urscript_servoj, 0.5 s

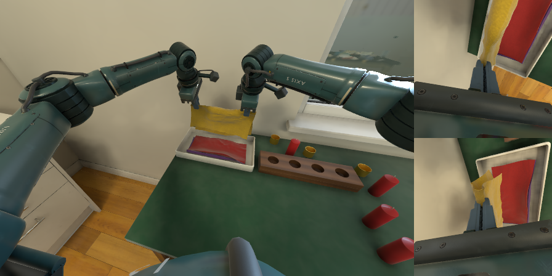R joints 100 10 -92 65 -102 82 -30, 630 -38 209, 42 -3 -91, -90 7 -42, 2. L joints 96 28 -85 71 78 -79 -52, 649 161 210, 42 -5 -91, -90 7 -42, 2. Torso joints 312. Base. Camera 114 16 482, 77 15 -62, 19 -98 0
servoj([1.7491, 0.1783, -1.5995, 1.1288, -1.7853, 1.4248, -0.5251]) # right
rq_move(250) # right
servoj([1.6761, 0.4918, -1.4786, 1.2310, 1.3551, -1.3798, -0.9029]) # left
rq_move(250) # left
set_torso([0.312])
set_base([0.000, 0.000, 0.0000])

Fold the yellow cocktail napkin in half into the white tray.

servoj([1.7026, 0.1129, -1.6290, 0.9675, -1.8511, 1.3111, -0.5906]) # right
rq_move(242) # right
servoj([1.6369, 0.4224, -1.5059, 1.0729, 1.3143, -1.2454, -0.9730]) # left
rq_move(242) # left
set_torso([0.313])
